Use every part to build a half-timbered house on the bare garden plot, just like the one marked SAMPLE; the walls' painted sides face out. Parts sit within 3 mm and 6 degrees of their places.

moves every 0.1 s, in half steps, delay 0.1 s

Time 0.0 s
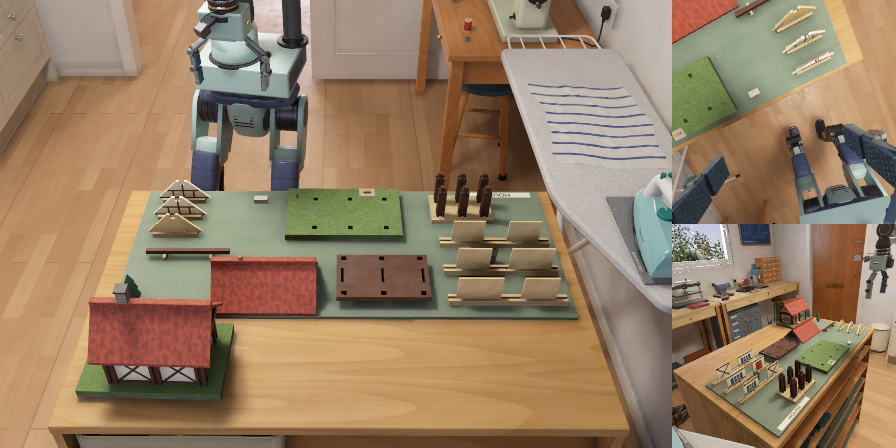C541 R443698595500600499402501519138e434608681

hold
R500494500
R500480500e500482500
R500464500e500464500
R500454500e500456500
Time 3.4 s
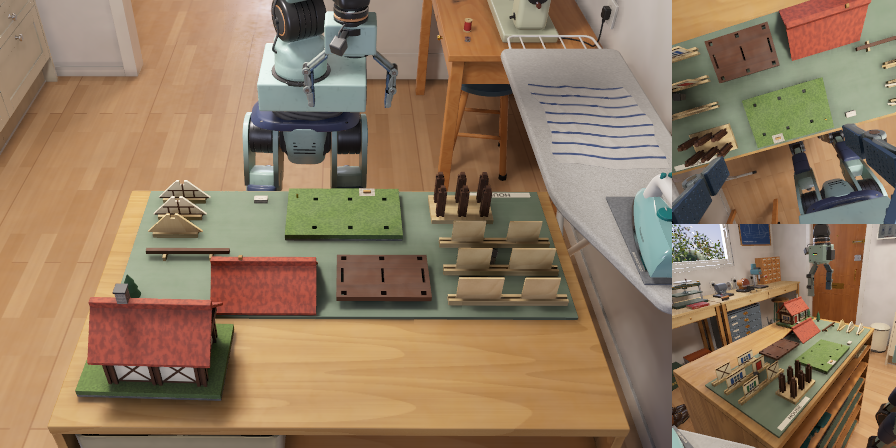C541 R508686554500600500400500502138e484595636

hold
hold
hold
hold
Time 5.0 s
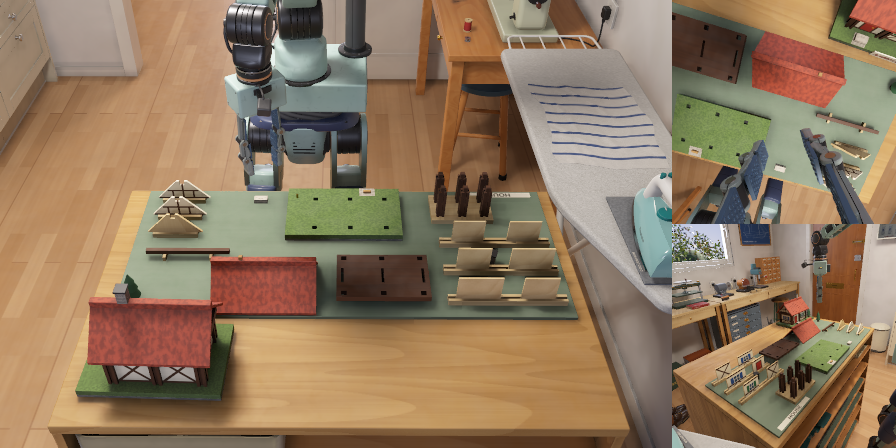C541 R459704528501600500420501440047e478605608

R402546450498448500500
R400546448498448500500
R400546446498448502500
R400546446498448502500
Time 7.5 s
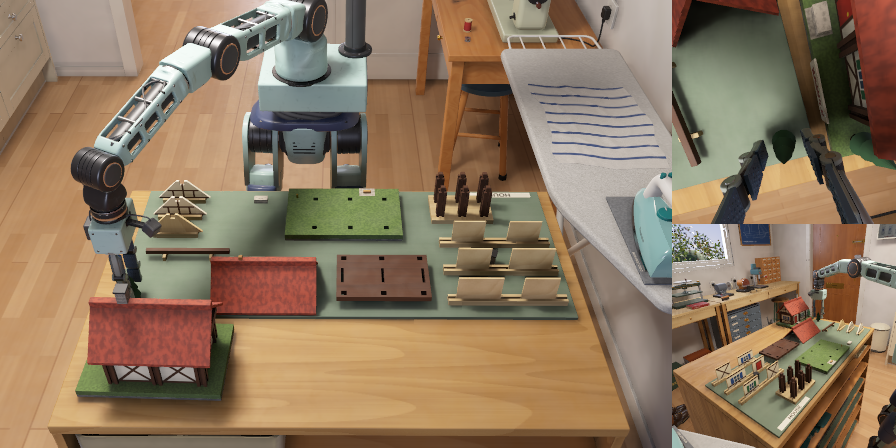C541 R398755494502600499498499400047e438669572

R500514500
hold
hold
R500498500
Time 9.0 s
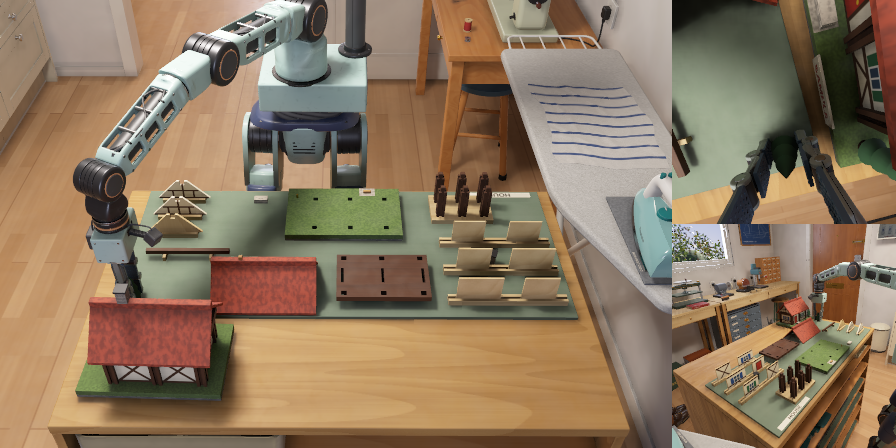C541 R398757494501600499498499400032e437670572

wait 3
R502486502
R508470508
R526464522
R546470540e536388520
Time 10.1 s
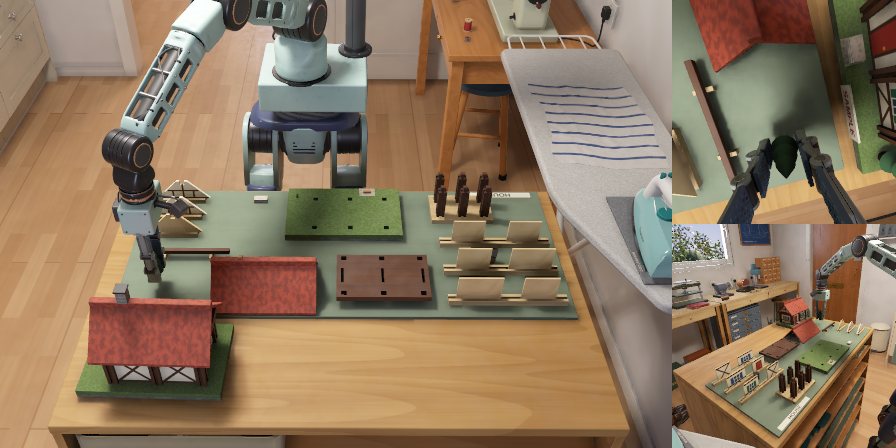C541 R413749509501600497498497400032e449635581

R588496582
R586494582
R586494582
R586494580
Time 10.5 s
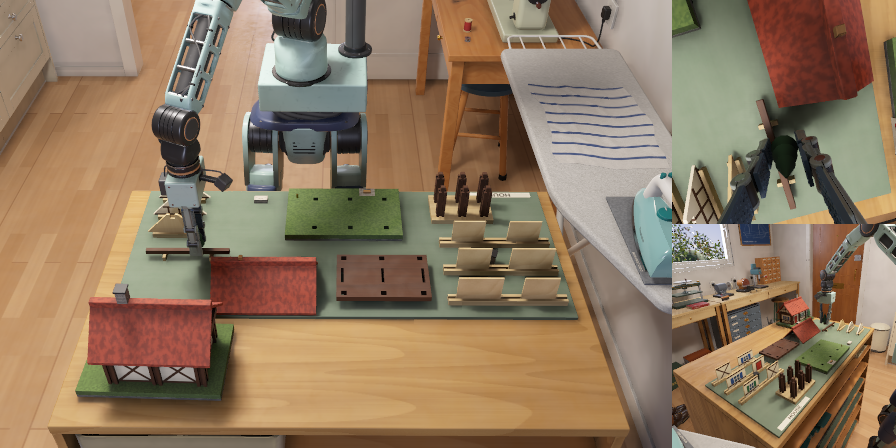C541 R432747527501600497498497400032e459619591

R586494580
R584494580
R584494578
R586494578
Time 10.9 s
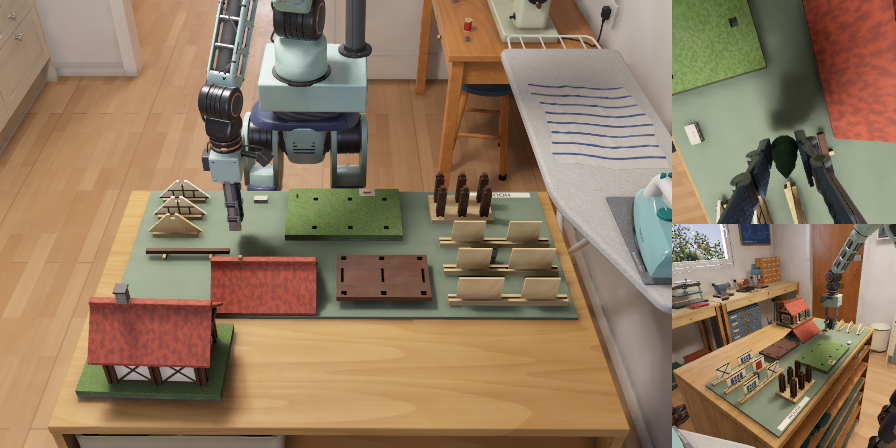C541 R451746545501600498498498400032e468608602

R586494578e546468548
R584494578
R576496572
R566498564
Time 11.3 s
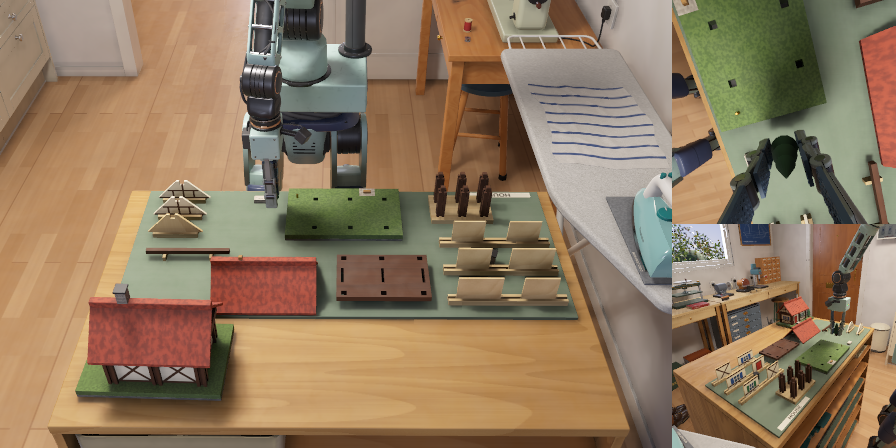C541 R469745562501600498498498400032e477602614

R548504544502498498500
R528512526
R512512512
hold
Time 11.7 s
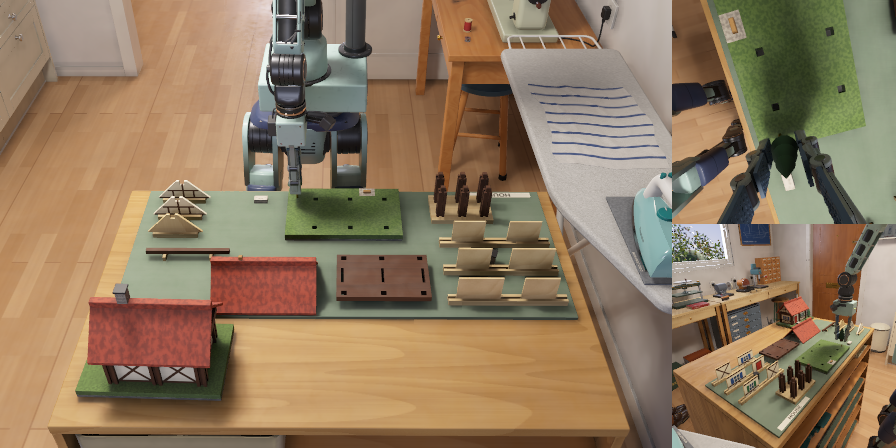C541 R478746571502600499499499400032e479601616

hold
hold
R500508500498502500500
R500518500494502498500
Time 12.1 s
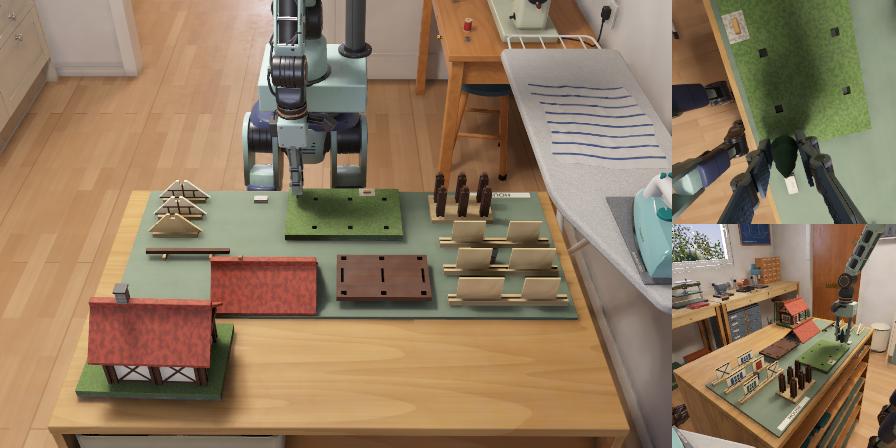C541 R478747571502600498498498400032e479601616

R498518502
R498514502
R500516500
R502518500498500502500
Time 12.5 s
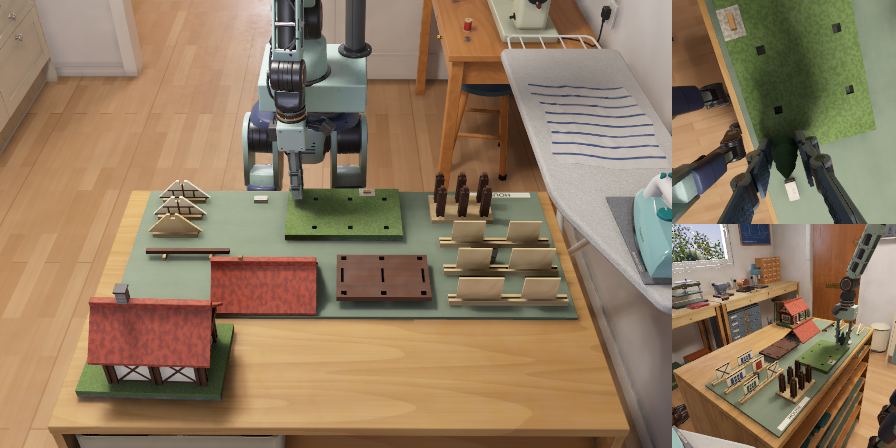C541 R478751571503600496498496400032e478602612

hold
R500502500
hold
hold
R500500498500500500513
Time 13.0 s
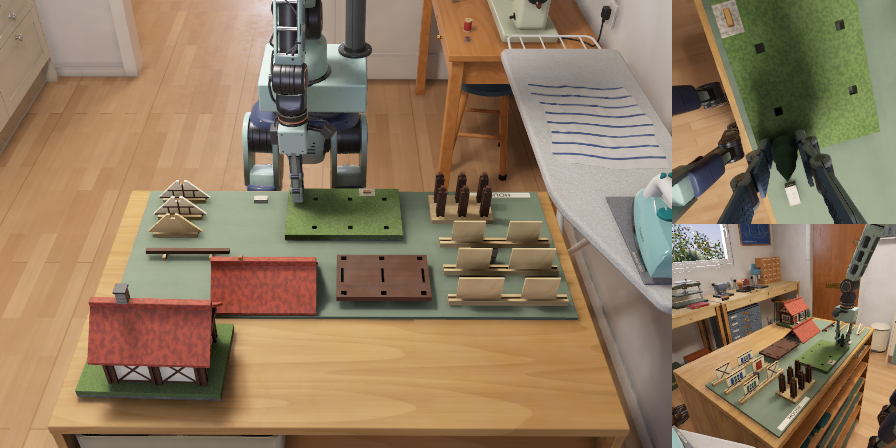C541 R478752571502600495498495400032e478603611

hold
hold
hold
hold
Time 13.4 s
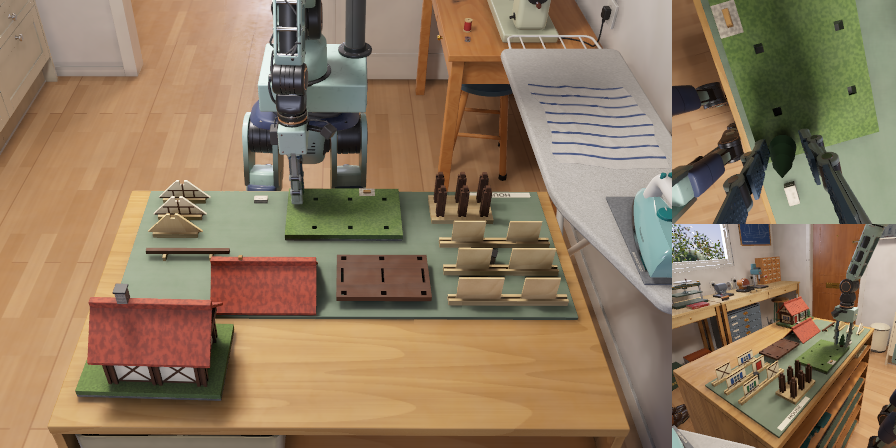C541 R478752571502600495498495400045e478603611

hold
hold
hold
hold
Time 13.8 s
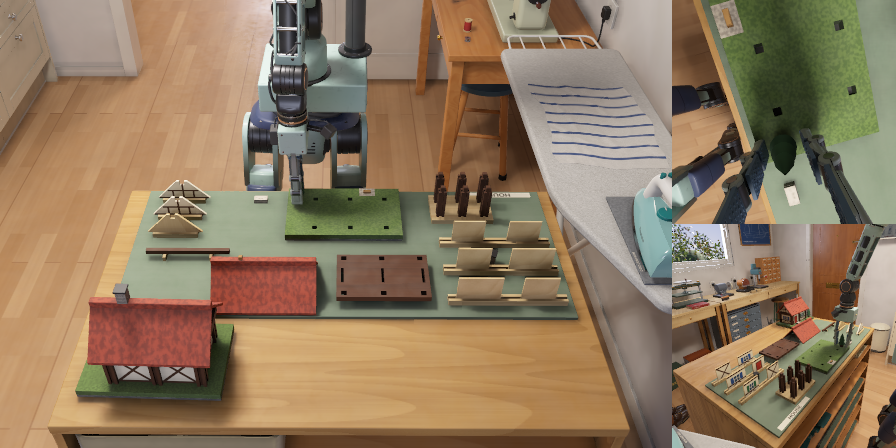C541 R478752571502600495498495400045e478603611

hold
hold
R500488500
R500472500
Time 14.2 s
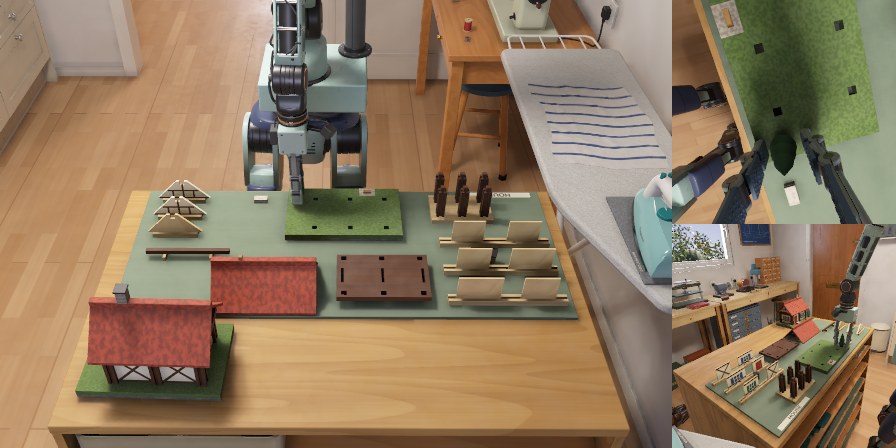C541 R478752571502600495498495400045e478602612

R500450500
R500436500
R500430500
R498436498
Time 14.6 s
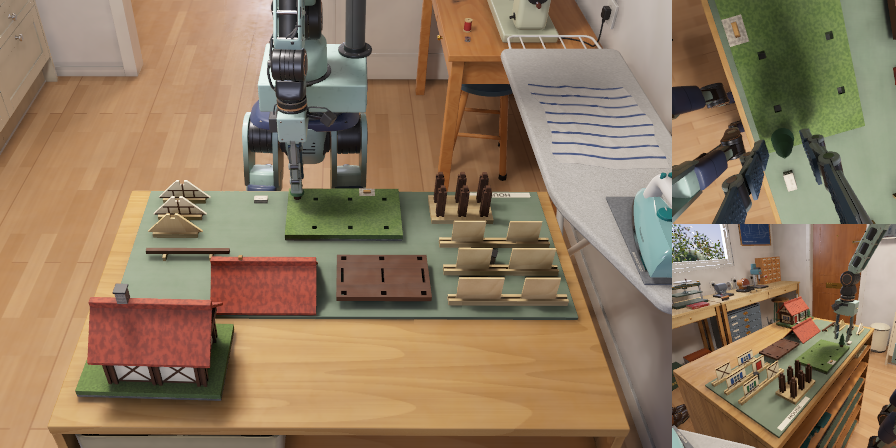C541 R478741571502600495498495400045e479597626

R500452498
R500472500
R500486498
hold
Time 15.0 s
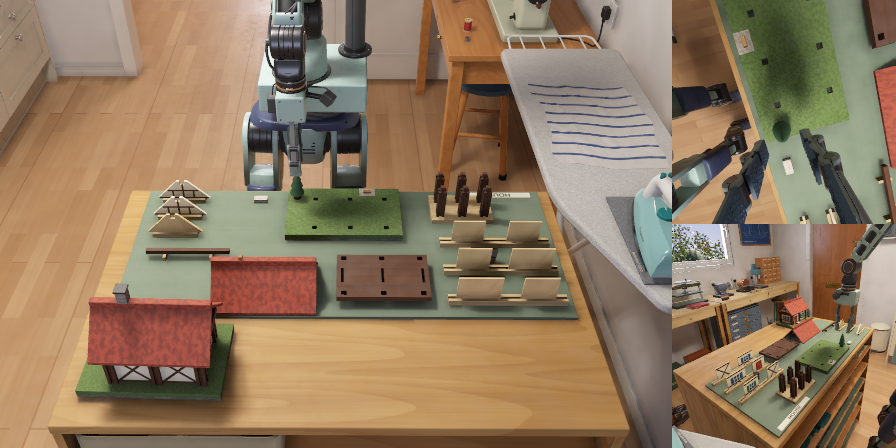C541 R478731571502600495498495400045e478595633

R500500500
hold
R498500500500500500486
R490500502
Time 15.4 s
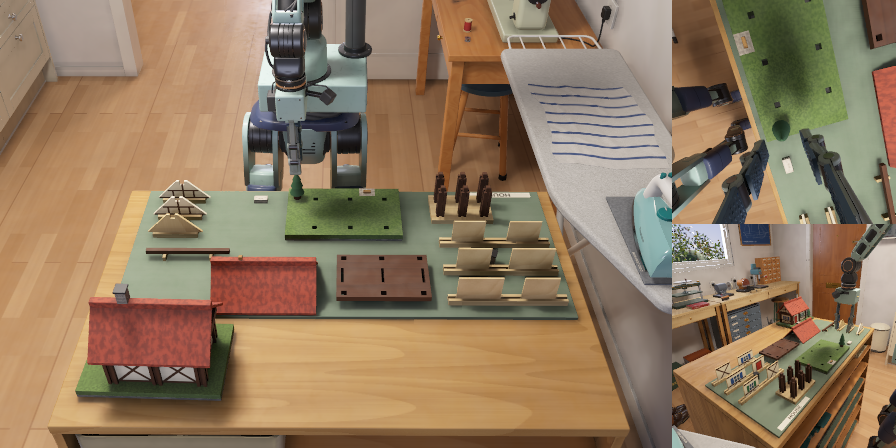C541 R478731571502600495498495400044e478595633

R480502504
R466520506
R452544508502500502500
R440564508504500502500
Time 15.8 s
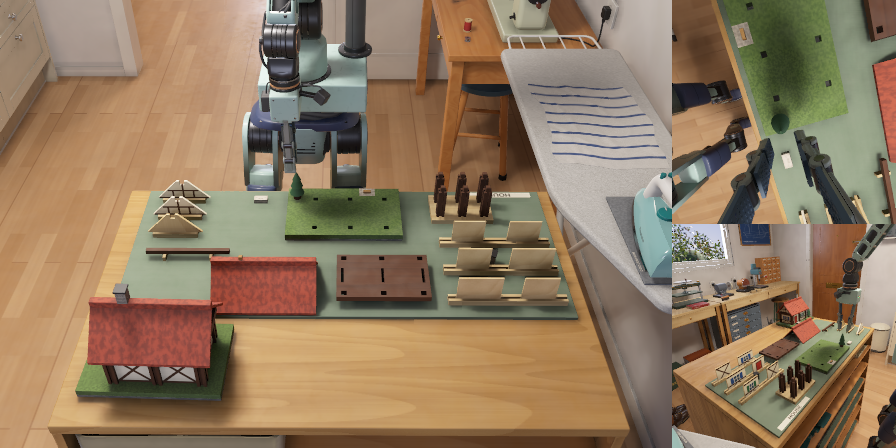C541 R472734572502600495498495400031e477597628

R436572510
R440566510502500500500
R454556510502500502500
R472542506
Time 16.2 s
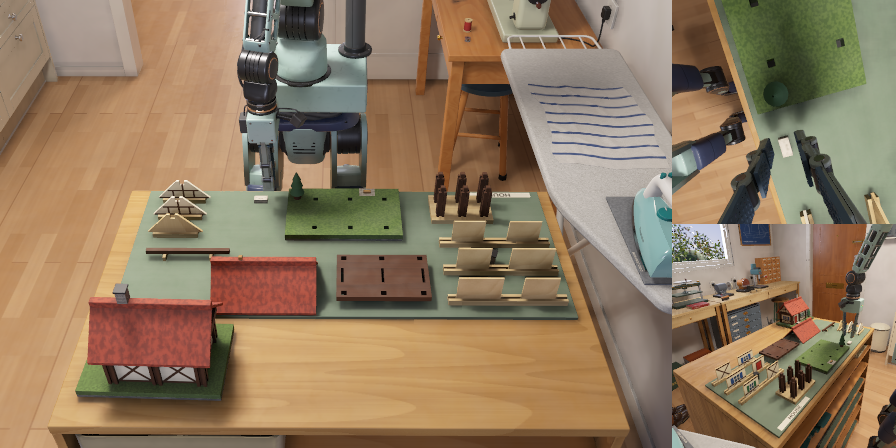C541 R459749574502600498498498400031e470602613

R486526502
R494512500
R500504500500500500500
hold
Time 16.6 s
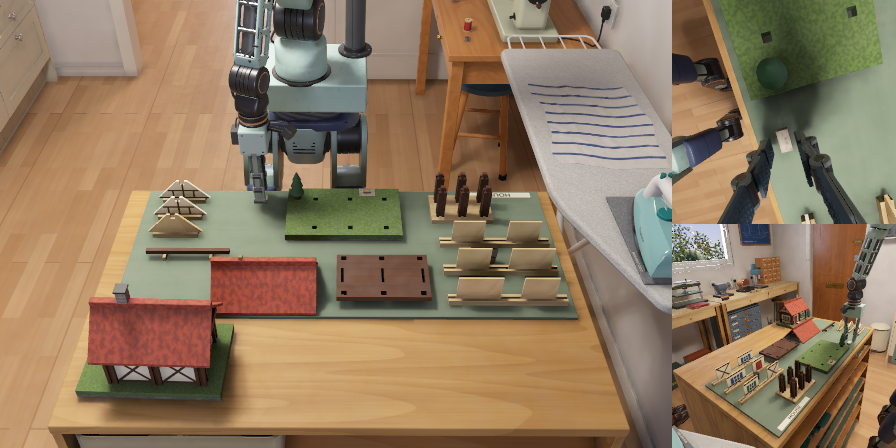C541 R456754574501600498498498400031e468604610

R500500500
hold
R498510500
R498520500
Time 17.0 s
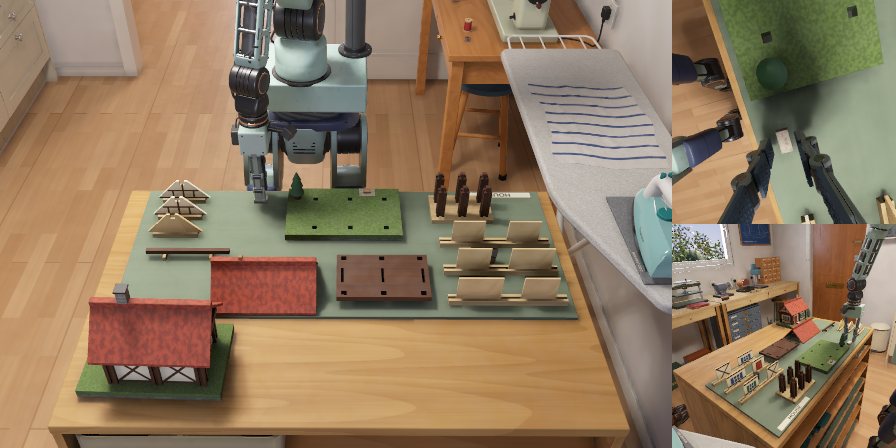C541 R456755574501600498498498400031e468605609

R498524498
R500520498
hold
hold
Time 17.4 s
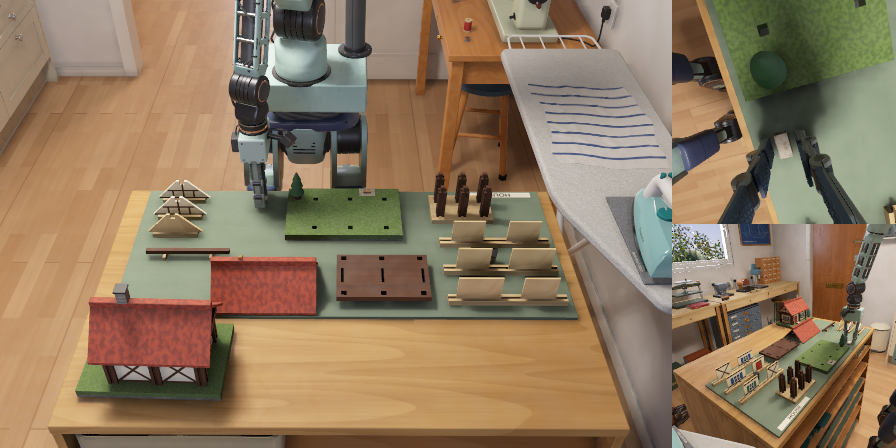C541 R456759574501600498498498400031e466607605

hold
R500500502500502500500
hold
R500500500500500500480
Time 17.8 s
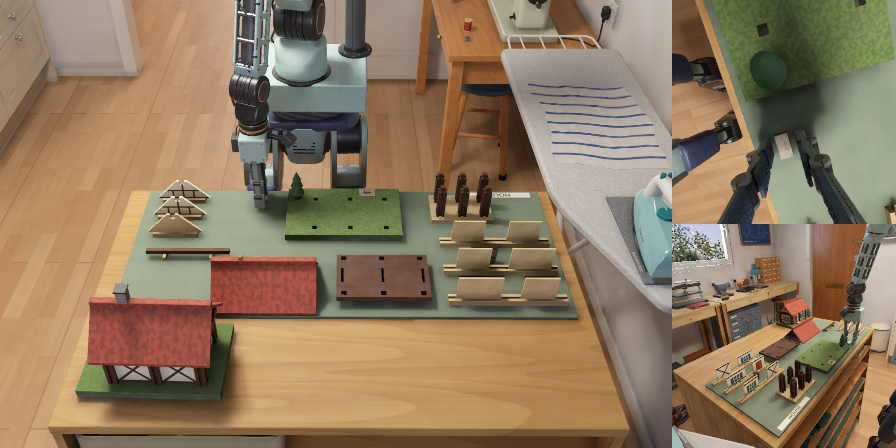C541 R456759574501600498497498400031e466607605

hold
hold
hold
hold
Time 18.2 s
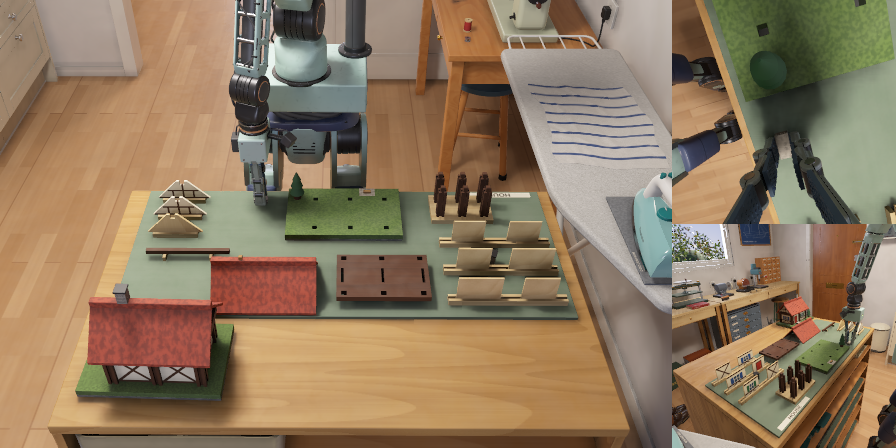C541 R456759574501600498498498400017e466607605

hold
R500500500500500500493
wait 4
R500484500
R502466500
R506440500e532468552
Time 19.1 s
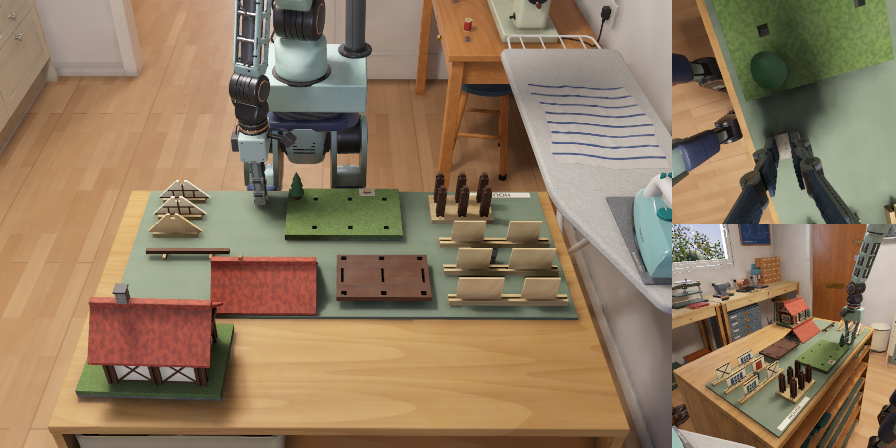C541 R456756574501600498498498400017e467605609

R514422500
R534410500
R554410502
R580432502
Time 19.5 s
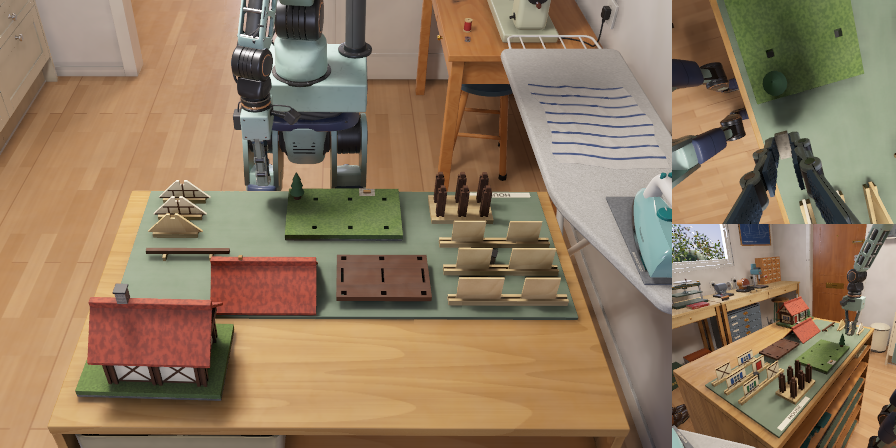C541 R461739574501600498498498400017e475597627

R600458502
R612486500
R616508502
R616520502
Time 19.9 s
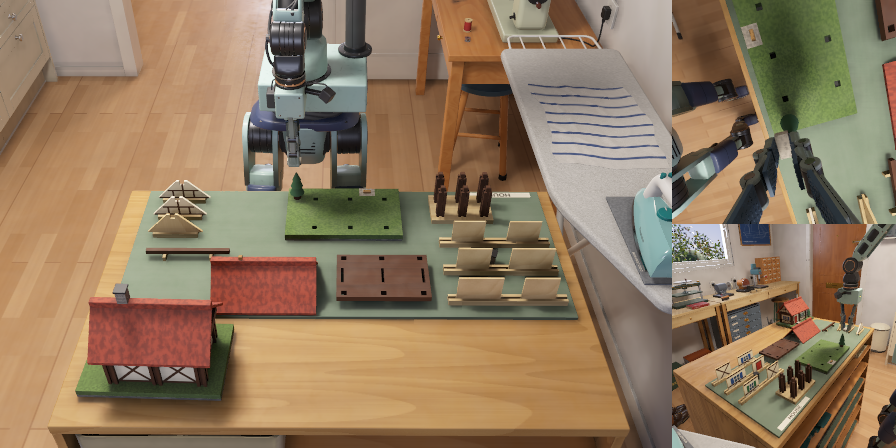C541 R483731575500600498498498400017e481595633

R614524502
R612534500500498498500
R606544500
R584554500
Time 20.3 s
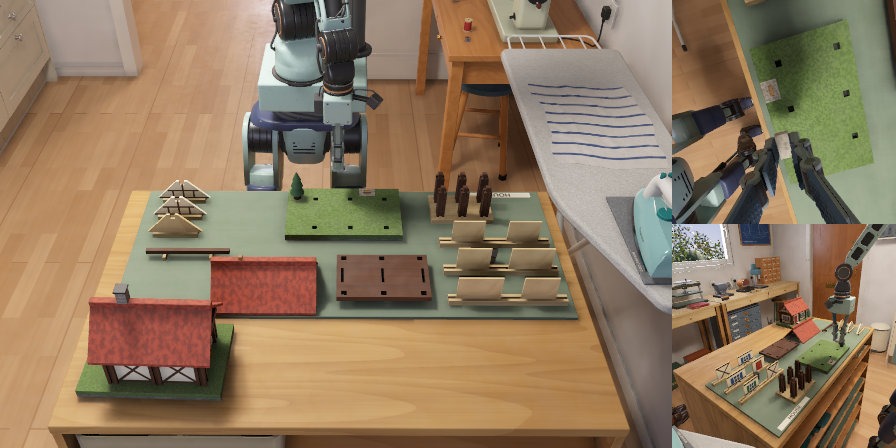C541 R508738575500600499499499400017e489598624

R558560500
R532552500
R512536500
R502516500
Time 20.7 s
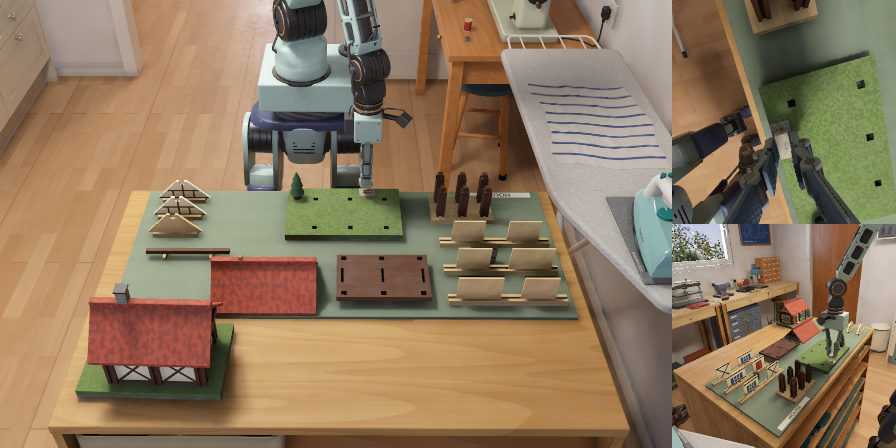C541 R519749576501600499499499400017e496603614

hold
R500500502
hold
hold
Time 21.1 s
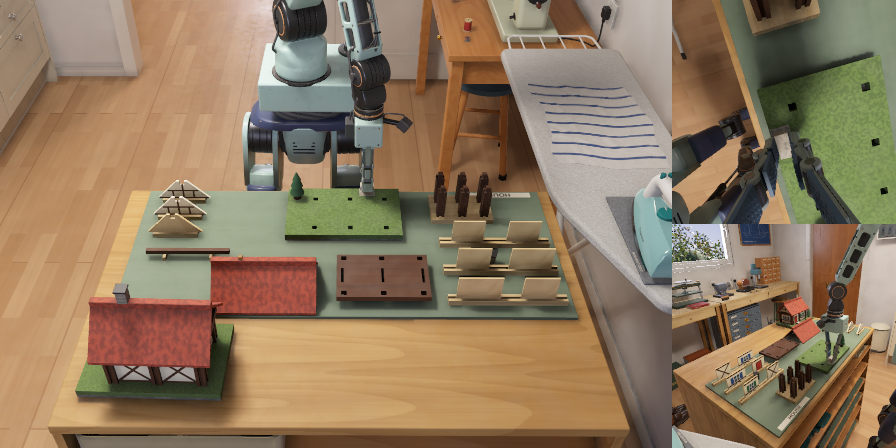C541 R519750576501600498498498400017e496603614

hold
R500504498498500500500
R500510498498500498500
R500514500
R500514502
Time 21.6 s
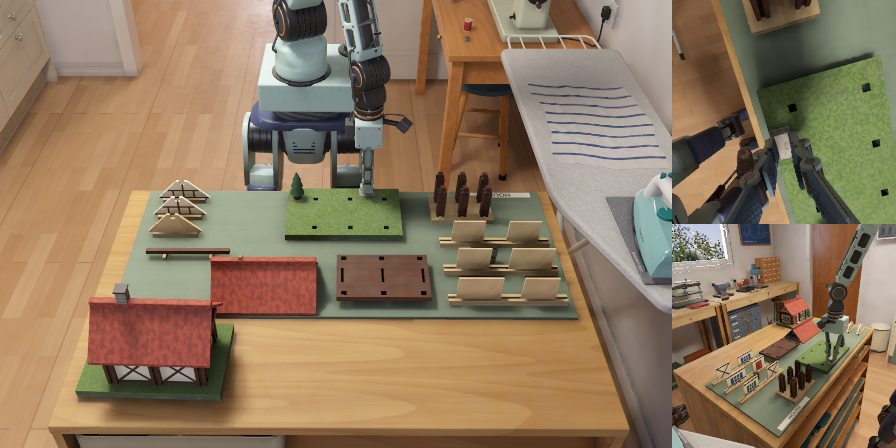C541 R519752576502600497498498400017e496604612

R502512500
R500508500500502502500
R500504500
hold
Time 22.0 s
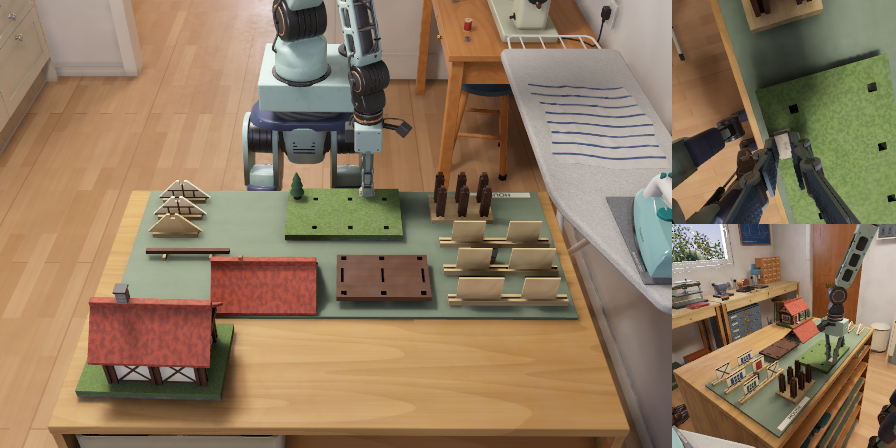C541 R519754576501600498498498400017e498605611

hold
R500502500500500500514
hold
hold
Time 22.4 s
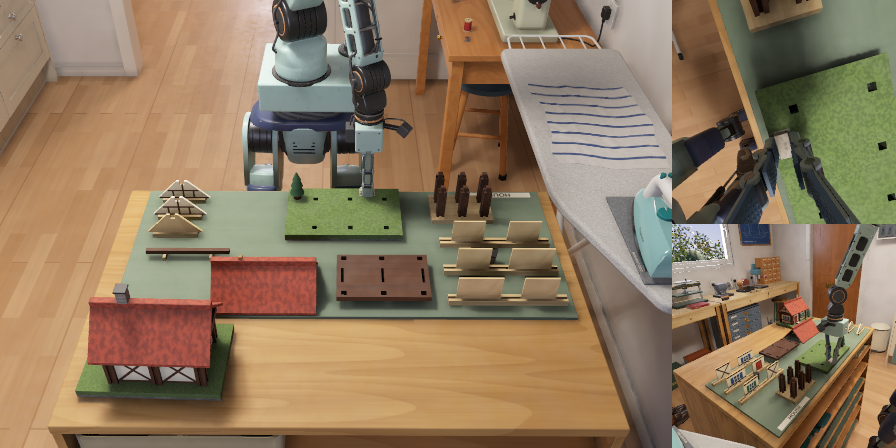C541 R519754576501600498498498400024e498605611

hold
hold
hold
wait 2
R500484500
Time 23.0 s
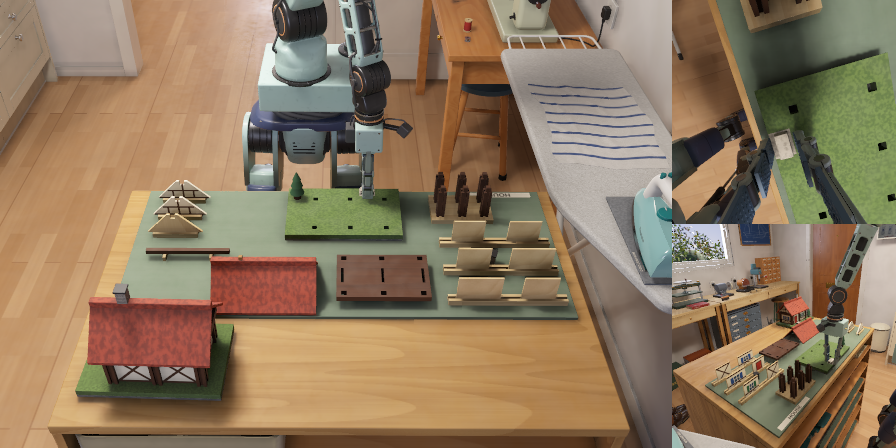C541 R519754576501600498498498400030e498605611

R504466498
R524446488
R546436478
R576442466
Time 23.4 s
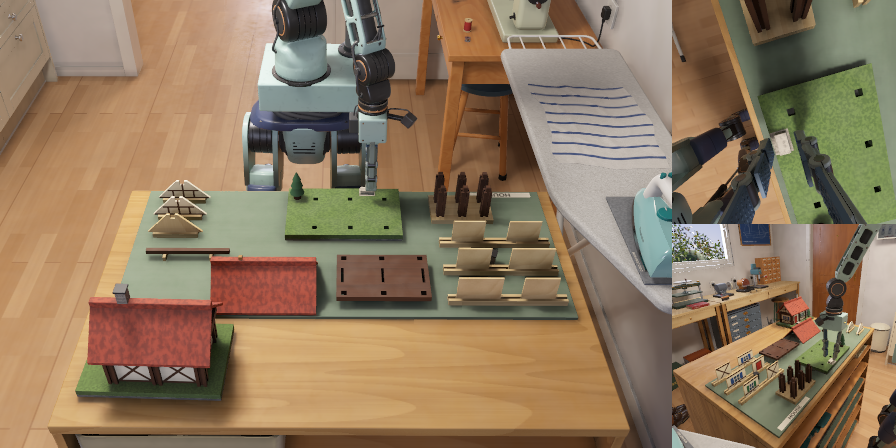C541 R524743574501600497498497400031e495601618

R596456458
R608466452
R606472452
R596478458
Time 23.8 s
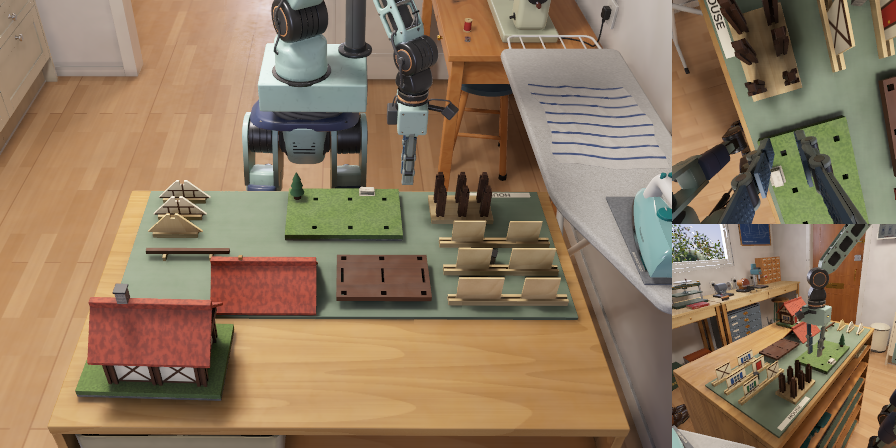C541 R546735564501600498498498400031e503605614

R582484464
R556496474
R532506484
R514506494
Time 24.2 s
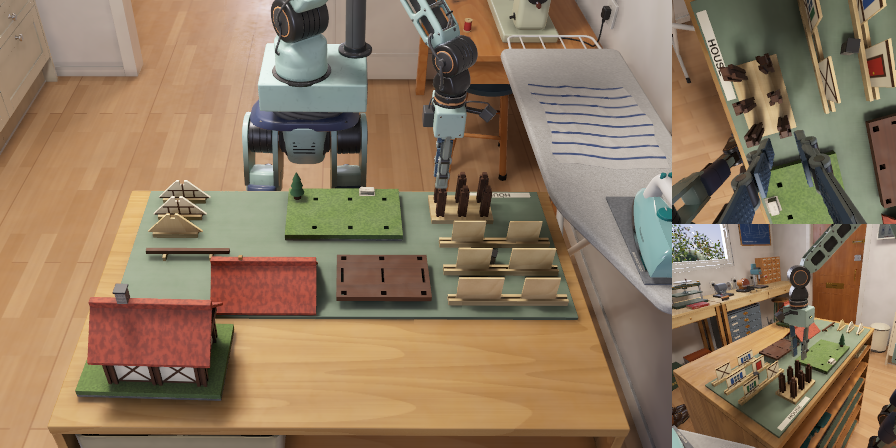C541 R559733559501600498498498400031e510610610

R504502498
R500500500
hold
R500502500
